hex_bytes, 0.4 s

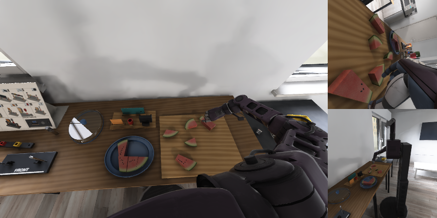R 265 608 386, -23 88 41, -87 1 -50, 38, tips 12 5 104, 13 74 105, 5 37 63, -9 34 56, -18 33 50. Base. Head -18 53. Camera 699, 0 80 60, 100 0 0

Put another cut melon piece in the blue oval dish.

8707718497E581B7FC859800800800800800800800800800800800800800800800800800800800800
